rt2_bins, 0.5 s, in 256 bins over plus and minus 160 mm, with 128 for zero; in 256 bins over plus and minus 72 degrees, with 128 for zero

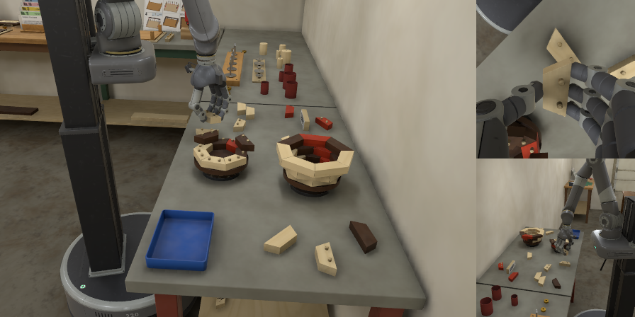R 329 -144 105, 4 3 -100, 85 53 5, 28, tips 0 -27 175, 30 24 178, 0 24 178, -30 25 178. Base. Camera 153 -1326 610, 20 85 -49, 98 -22 3

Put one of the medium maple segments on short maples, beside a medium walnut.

0 116 89 144 128 128 28 233 128 128 128 128 128 128 128 128 128 128 128 128 128 128 128
